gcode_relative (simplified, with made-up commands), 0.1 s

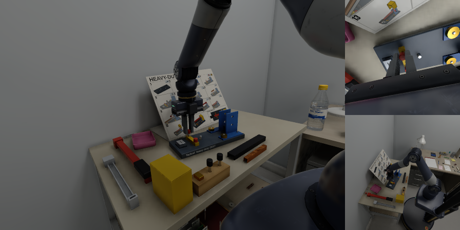R 547 28 64, 1 0 -100, 7 -100 0, 15. Camera 24 268 318, 90 -31 -31, -35 -93 -8

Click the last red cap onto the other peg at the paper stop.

G91 G1 X-0.4 Y0.4 Z-2.4 A0.0 B0.0 C0.0 S0.0
